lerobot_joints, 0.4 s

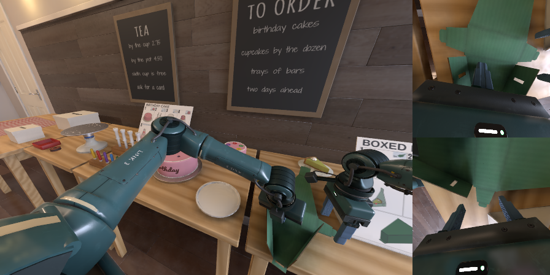R joints 105 24 -112 79 -73 78 -52, 532 -121 42, -1 1 -100, 97 22 -1, 76. L joints 101 19 -110 101 -106 60 -101, 502 4 17, 39 -16 -91, -18 -98 10, 0. Torso joints 246. Base. Head 32 23. Camera 107 49 431, 78 49 -39, 53 -85 0
{"right_j1.pos": 104.6, "right_j2.pos": 23.9, "right_j3.pos": -111.7, "right_j4.pos": 78.9, "right_j5.pos": -72.8, "right_j6.pos": 77.9, "right_j7.pos": -52.3, "right_grip.pos": 70, "left_j1.pos": 101.1, "left_j2.pos": 19.4, "left_j3.pos": -109.8, "left_j4.pos": 100.7, "left_j5.pos": -105.8, "left_j6.pos": 60.2, "left_j7.pos": -101.1, "left_grip.pos": 0, "t1.pos": 246.4, "forward.pos": 0.0, "left.pos": 0.0, "turn_left.pos": 0.0, "pan.pos": 31.8, "tilt.pos": 22.9}

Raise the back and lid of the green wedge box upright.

{"right_j1.pos": 104.0, "right_j2.pos": 25.0, "right_j3.pos": -113.9, "right_j4.pos": 82.9, "right_j5.pos": -73.4, "right_j6.pos": 72.2, "right_j7.pos": -42.1, "right_grip.pos": 70, "left_j1.pos": 100.4, "left_j2.pos": 19.2, "left_j3.pos": -110.1, "left_j4.pos": 100.2, "left_j5.pos": -105.8, "left_j6.pos": 59.7, "left_j7.pos": -101.3, "left_grip.pos": 0, "t1.pos": 245.8, "forward.pos": 0.0, "left.pos": -0.3, "turn_left.pos": 0.0, "pan.pos": 31.8, "tilt.pos": 22.9}
